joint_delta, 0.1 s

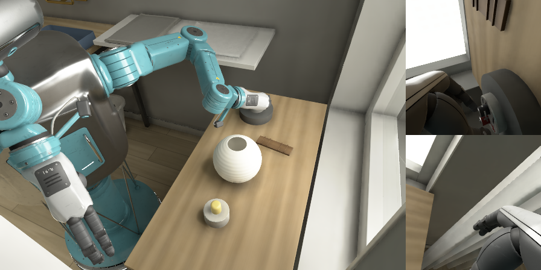R joints 113 1 -65 99 60 -115 84, 507 49 235, 0 0 -100, 100 0 0, 96, tips 15 -12 123, 21 106 124, 4 106 125. L joints -49 64 51 134 9 -109 37, 264 626 61, -58 62 -53, -73 -69 0, 19, tips 15 -23 125, 15 -70 126, 6 -43 70. Torso joints 140. Base. Camera 798 122 640, -62 32 -71, 53 84 -9

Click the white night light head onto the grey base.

R499500500501500500500500 L507485552520529495454499t500500500i500500500m500500502 B500500500
